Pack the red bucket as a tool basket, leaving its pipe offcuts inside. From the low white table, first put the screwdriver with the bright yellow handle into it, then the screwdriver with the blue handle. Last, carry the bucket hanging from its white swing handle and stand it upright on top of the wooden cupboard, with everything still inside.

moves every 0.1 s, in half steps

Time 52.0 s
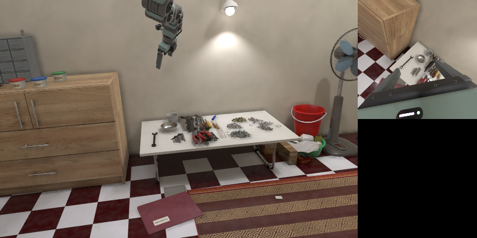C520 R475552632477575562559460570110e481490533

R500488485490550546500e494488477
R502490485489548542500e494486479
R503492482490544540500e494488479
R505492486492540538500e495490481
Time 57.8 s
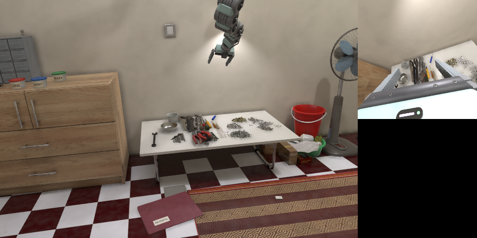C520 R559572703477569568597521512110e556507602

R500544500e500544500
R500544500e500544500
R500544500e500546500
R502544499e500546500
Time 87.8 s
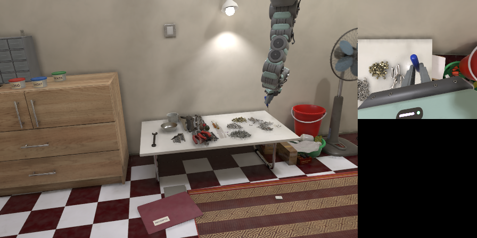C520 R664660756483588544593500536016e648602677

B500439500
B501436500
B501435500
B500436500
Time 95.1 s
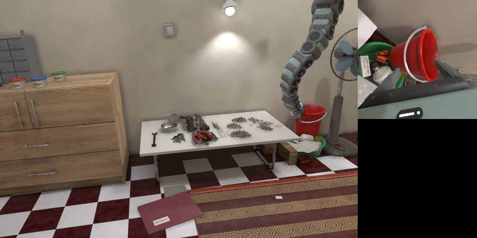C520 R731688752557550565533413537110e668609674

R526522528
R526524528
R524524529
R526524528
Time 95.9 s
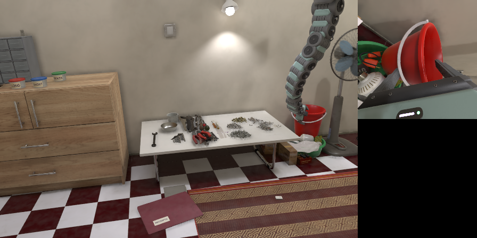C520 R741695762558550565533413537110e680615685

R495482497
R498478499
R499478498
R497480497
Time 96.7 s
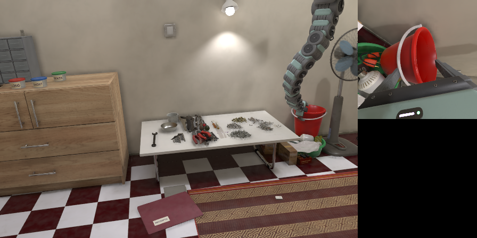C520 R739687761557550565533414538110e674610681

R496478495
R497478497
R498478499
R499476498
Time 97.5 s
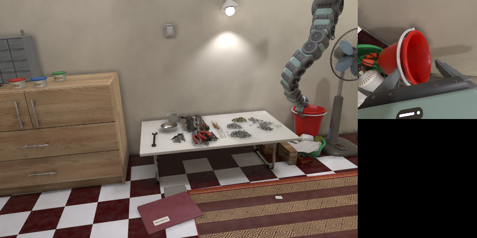C520 R738677760557550565533414538110e669605678

R502474501
R505472505
R508470508
R509470512500500500492
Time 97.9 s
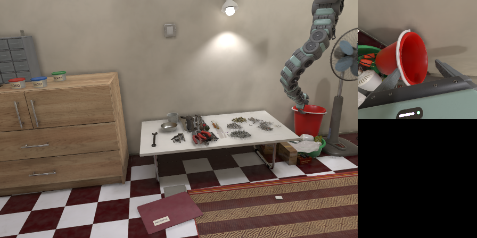C520 R739672760557550565534414538110e668602678

R513468517497500503500
R518468520491502506480
R518470522488500509500
R521472523489500511463
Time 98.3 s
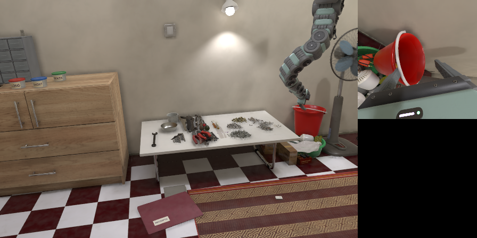C520 R742665764555556562537417542103e668596684

R523476525487500512500
R524480529485500512460e517462564
R530482535487500512467e528472565
R533486539487500512460e535482561
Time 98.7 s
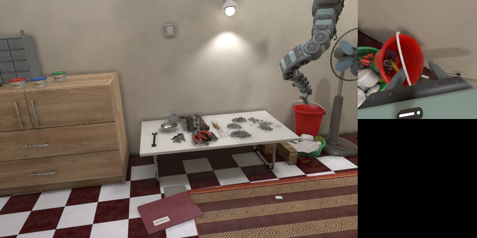C520 R747661770550567556544425550067e672588696

R534492542492500508464e540502549
R534500542495500504460e540518533
R532506535e536522525
R526510528e529518521
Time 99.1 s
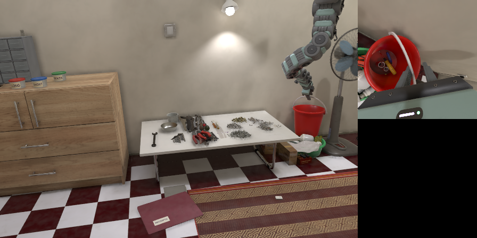C520 R754660778547571552547429553031e680590705

R514508515e518512512
R505502505e507504502
R500500500e502502499
R500500500502500499482
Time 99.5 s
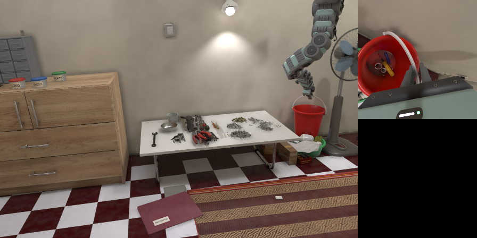C520 R756661780547571552547430553018e682592706

hold
hold
hold
hold
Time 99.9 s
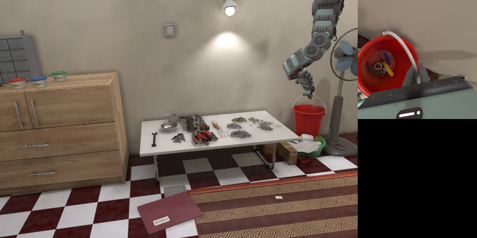C520 R756661780547570553547429552009e682592706

hold
hold
hold
hold
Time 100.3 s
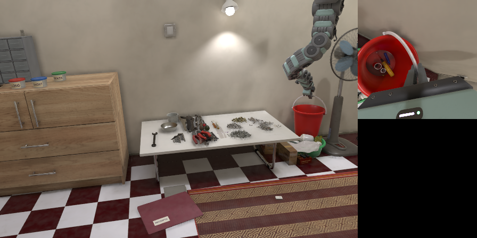C520 R756661780547570553547429553007e682592706

hold
R498484499
R496470495
R494458493500500500500e490480492
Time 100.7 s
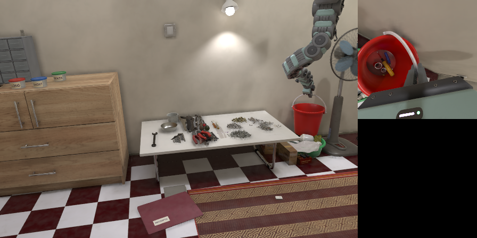C520 R756658779547571553547429553007e681590706

R491454490e488482485
R478458487e481484474
R469462479e476484465
R456470475e471486456
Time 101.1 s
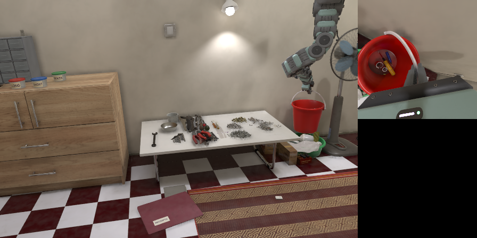C520 R751649776547571553547429553007e677586700

R448472471e471486446
R443476468e471486440
R443476466e474486437
R445476465e481490437
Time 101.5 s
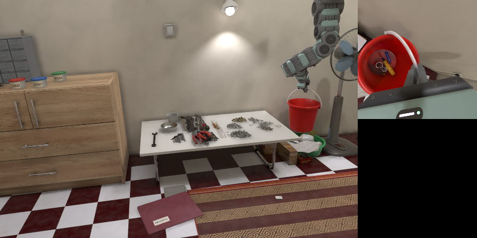C520 R739644769547571553547429553007e672583688

R445478465e486492435
R451480472e494496439
R460482476e500500448
R470486481e503502460
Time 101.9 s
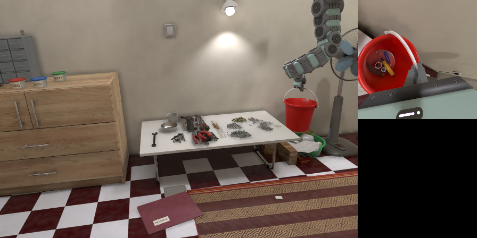C520 R729640763547571553547429553007e670582676

R475490486e503502472
R486492495
hold
hold
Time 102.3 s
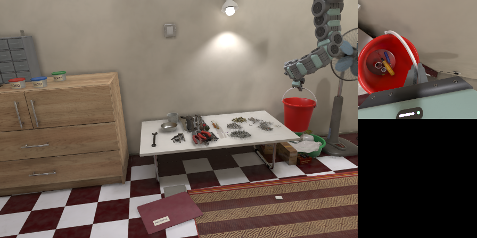C520 R727639762547571553547429553007e670582672

hold
hold
R500498500
hold
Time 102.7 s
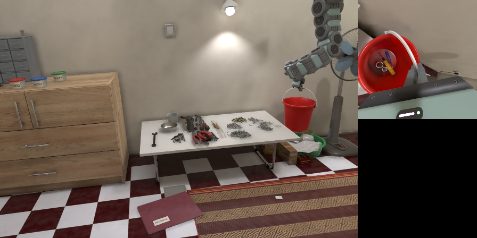C520 R727639762547571553547429553007e670582672

hold
hold
R500492500e502494499
R500482500e502486499
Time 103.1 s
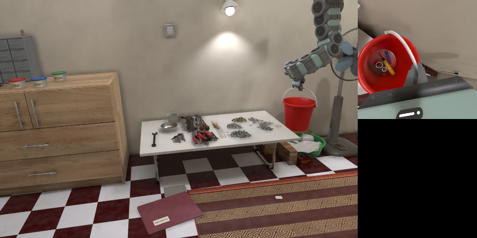C520 R727638762547571553547429553007e670582672

R500474500e500474500
R498466501e498466501
R500456500e500458500
R500448500e500452500
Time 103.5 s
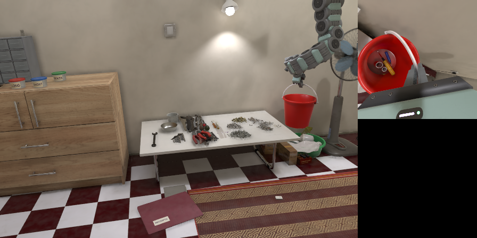C520 R727631762547571553547429553007e670575672

R501442502e500448500
R501442502e500448500
R500446500e500450500
R500452500e500452500
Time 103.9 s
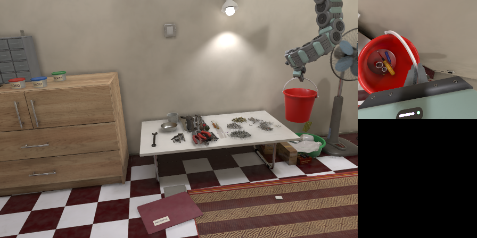C520 R727619762547571553547429553007e670564672

R500452500e500452500
R500450500e500452500
R500450500e500452500
R500452500e500452500
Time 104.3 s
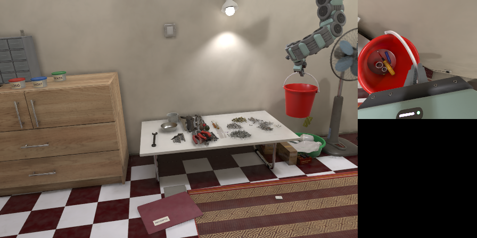C520 R727609762547571553547429553007e670554672

R500452500e500452500
R500450500e500452500
R500450500e500452500
R499452502e500454500
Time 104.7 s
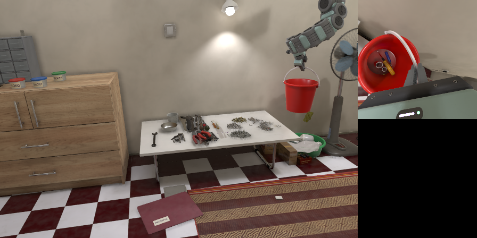C520 R727599762547571553547429553007e670544672

R499454502e500454500
R500450500e500452500
R500448500e500450500
R500450500e500452500
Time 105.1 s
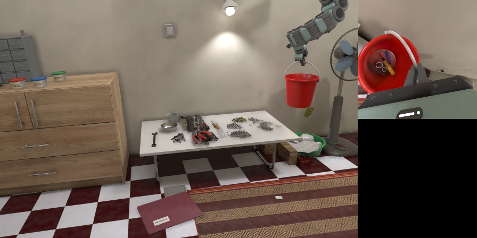C520 R727589762547571553547429553007e670534672

R500452500e500454500
R500454500e500454500
R500452500e500454500
R501452502e500454500
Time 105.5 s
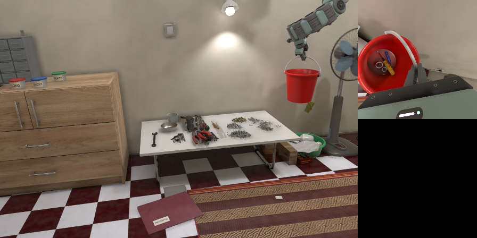C520 R727580762547571553547429553007e670525672

R500456500e500456500
R500464500e500460500
R500474500e500470500
R500484500e501484502
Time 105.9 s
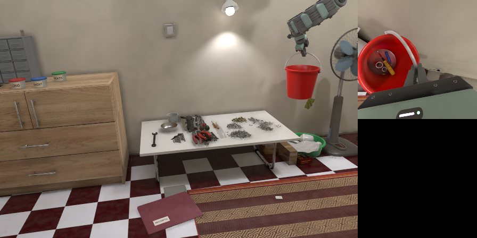C520 R727574762547571553547429552007e670517672

hold
hold
hold
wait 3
B499503500
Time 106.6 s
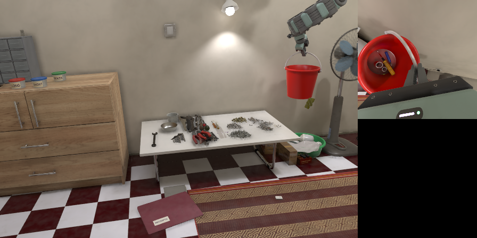C520 R727573762547571553547429553007e670516672

B498507500
B496512500
B495516500
B493521500
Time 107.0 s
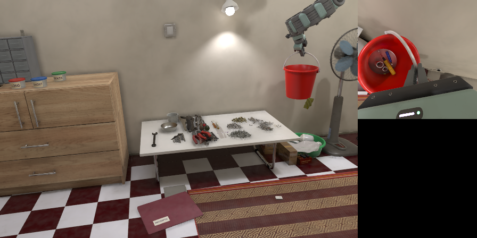C520 R723573760547571553547429553007e666516670

B492525500
B491529500
B490533500
B488537500
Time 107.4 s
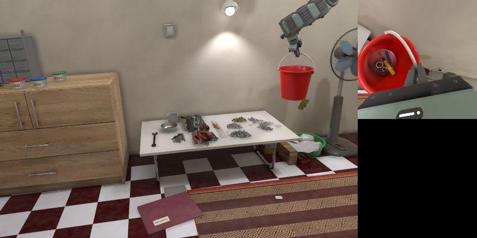C520 R711573755547571553547429553007e654516665

B487540499
B486544499
B485547500
B484551500
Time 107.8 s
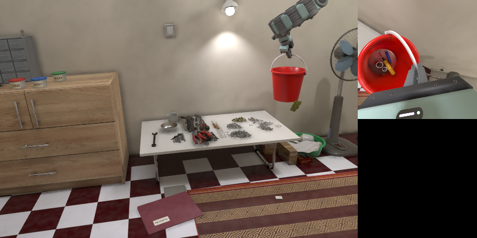C520 R692573747547571553547429553007e636516657

B483554500
B482557500
B481559500
B480561499
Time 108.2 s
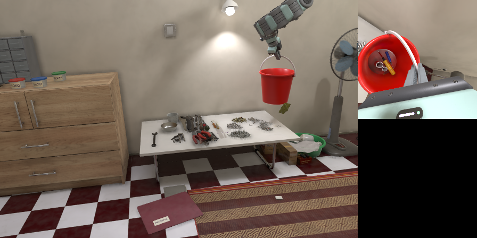C520 R669573737547571553547429553007e612516647

B479564499
B479566500
B479567500
B478568500
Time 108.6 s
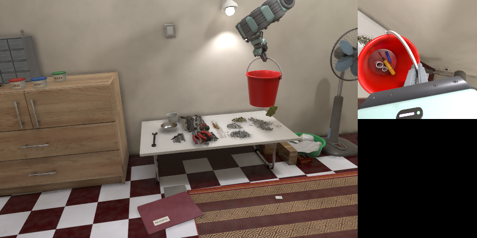C520 R641573725547571553547429552007e584516636

B477570500
B477571499
B478571499
B478571500
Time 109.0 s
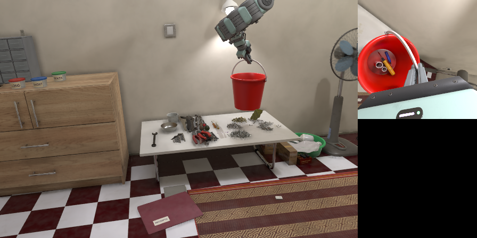C520 R612573712547571552547429552007e554516623

B477571500
B477571500
B478570499
B478569499
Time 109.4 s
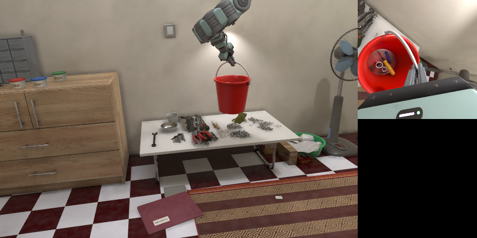C520 R582573700547571552547429552007e524516610

B478568500
B478567500
B479566500
B480564500
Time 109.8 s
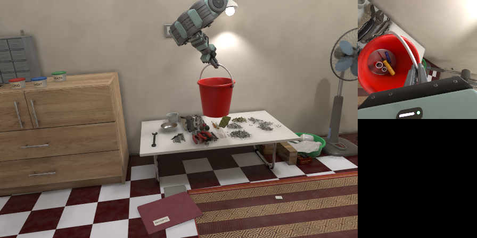C520 R553573687548571552547429552007e496516598

B481561500
B481558499
B482556499
B483553500
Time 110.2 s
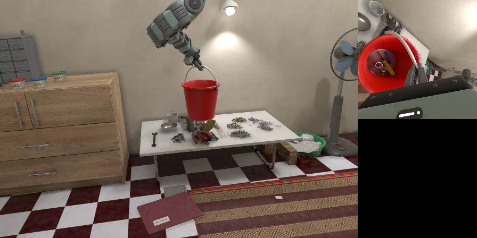C520 R528573677548571552548429552007e471516588

B484550500
B485547500
B486543500
B488539500
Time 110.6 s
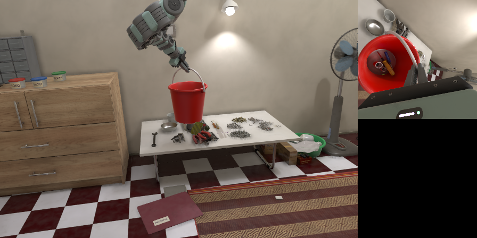C520 R508573668548571552548429552007e451516579

B489536499
B490532499
B491528500
B492524500
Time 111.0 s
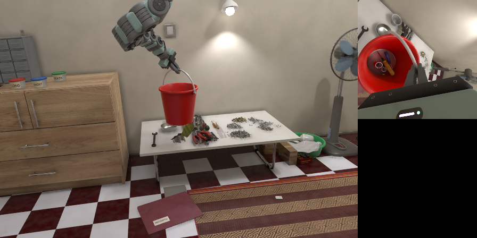C520 R494573663548571552548429552007e437516573

B494519500
B495515500
B496511500
B498506500
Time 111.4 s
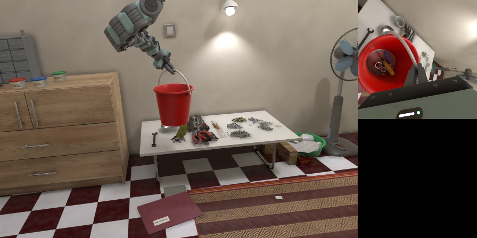C520 R487573660548571552548429552007e430516571

hold
hold
hold
hold
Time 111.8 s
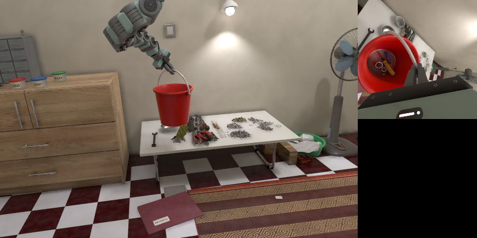C520 R487573660548571552548429552007e430516570

hold
hold
hold
hold
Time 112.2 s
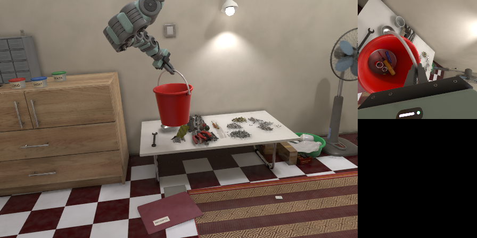C520 R487573660548571552548429552007e430516570

hold
hold
hold
R497496503
R481486514500494500500e513514494
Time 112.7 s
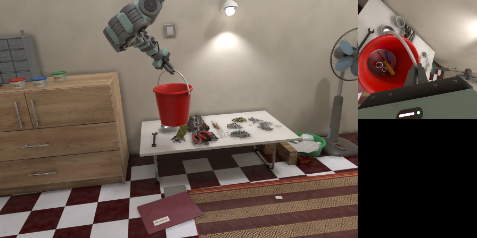C520 R487573660548571552547429553007e430516571

R462472527500488500500e518520497
R441458543500482500500
R424448556502476501500
R415442561502474501500
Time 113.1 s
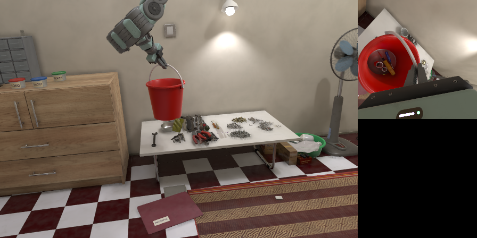C520 R474564669539571559540429559007e430517572

R418444558502474499500e469474531
R417444560502474499500e466472536
R415444561501474502500
R417442560501472502500
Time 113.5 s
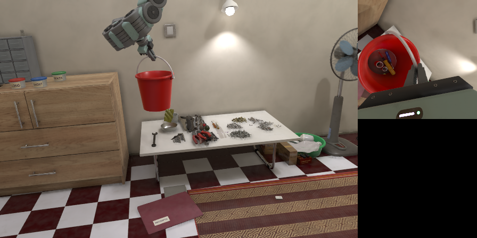C520 R456553682528571565528430565007e424512580

R418442558502472499500
R420438555502474499500
R421434553502474499500
R423428552501474502500
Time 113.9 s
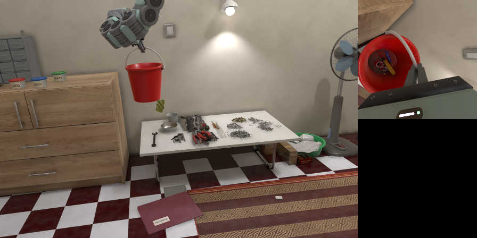C520 R439540693515571569514429569007e419508590

R427426551501474502500
R429424551501474502500
R432420548502474499500
R431416544502472499500
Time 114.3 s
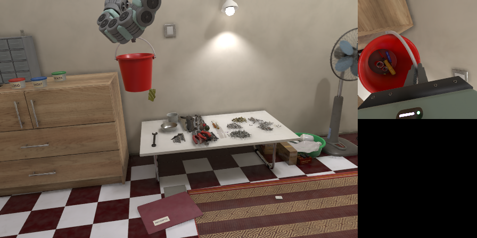C520 R425524703502571570501429571007e414499603

R435414543502474501500
R437414542501474502500
R436414540500474500500e478430556
R431416537500474500500e478430549
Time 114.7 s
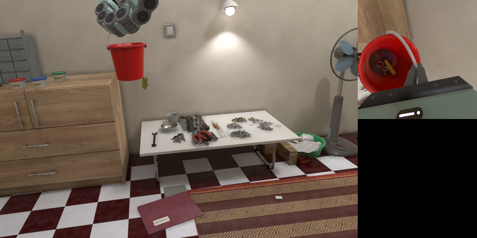C520 R411507712489571569488430570007e410487615

R426420533502476501500
R419442522501480502500
R409462510501484502500
R406480499501488502500
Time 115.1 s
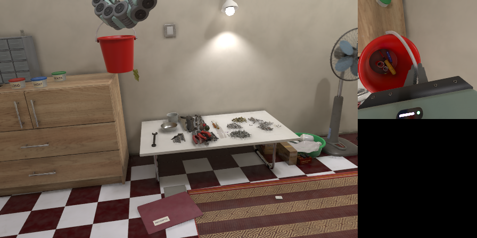C520 R394496716480571567479430568007e406477623

R404492491501490502500
R402498490501492502500
R402502490501492502500
R404500489501494502500
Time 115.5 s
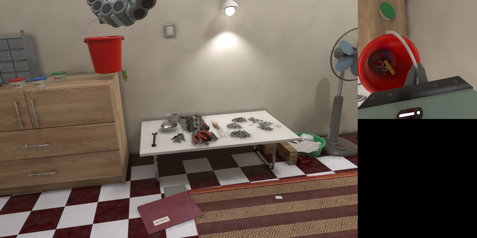C520 R374496715476571566475429566007e400475621

R406502489501494502500
R412504489501494502500
R423508490501494502500
R436510493
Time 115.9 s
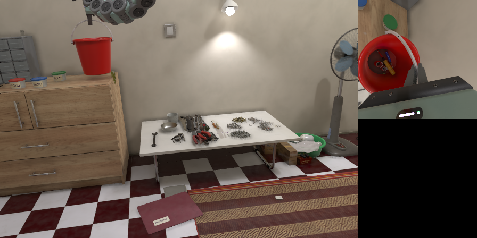C520 R357497713474571566473429565007e396474622

R444514493
R450516493
R453520494
R453520494
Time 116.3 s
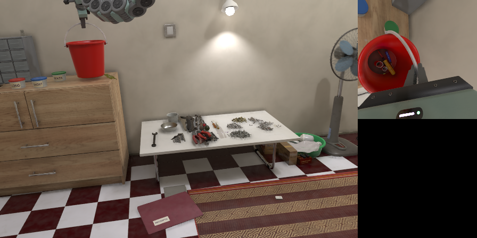C520 R346501712474571566473429565007e393475623

R453516496
R464514495
R474510497
R485512498
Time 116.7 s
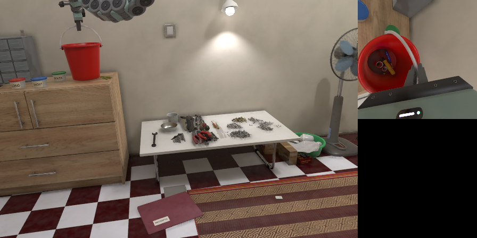C520 R339504711473570566473429565007e392475624

R489510499
R491508498
R491508498
R494504500
